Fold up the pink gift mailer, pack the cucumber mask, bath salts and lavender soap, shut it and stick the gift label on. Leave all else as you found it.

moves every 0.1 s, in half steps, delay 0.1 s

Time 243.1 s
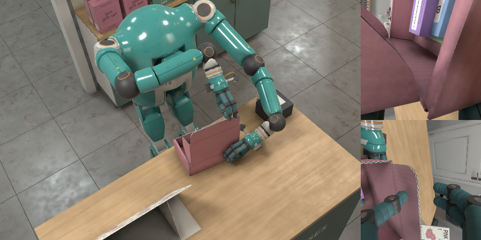C550 R521789493530569435529428437037t500472645i512526647m488527647e434758505 L522851487419541459530590532019t500519646i512482647m488482647e554818584

hold
hold
L500500500
R500502500t500504500i500496500m500496500
R500506500t500505500i500495500m500495500
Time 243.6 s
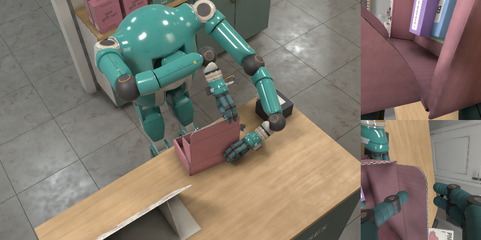C550 R521792493530569434529428437037t500473645i512526647m488526647e434760504 L522851487419541459530590532019t500519646i512482647m488482647e554818584

R500508502t500505500i500495500m500495500
R500506502t500505500i500495500m500495500
Rt500505500i500495500m500495500
Rt500505500i500495500m500495500
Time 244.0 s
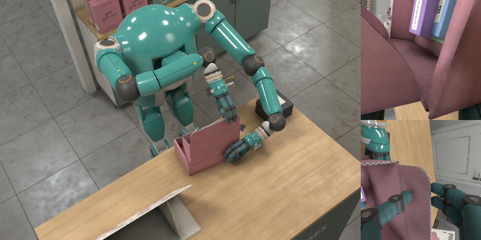C550 R521794494530569434529428437026t500478645i512521647m488521647e434761504 L522851487419541459530590532019t500519646i512482647m488482647e554818584

Rt500505500i500495500m500495500
Rt500505500i500495500m500495500
Rt500505500i500495500m500495500
Rt500505500i500495500m500495500
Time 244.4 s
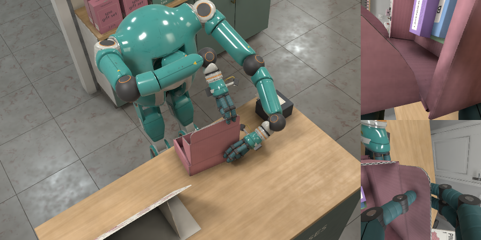C550 R521794494530569434529428437012t500485645i512514647m488515647e434761504 L522851487419541459530590532019t500519646i512482647m488482647e554818584

Rt500505500i500495500m500495500
Rt500501500i500499500m500499500
R500500500500500498500t500509496i500493497m500493497
R496500507495500497500t500517491i500487494m500487494
R492502517491500496500t500523487i500482491m500482491
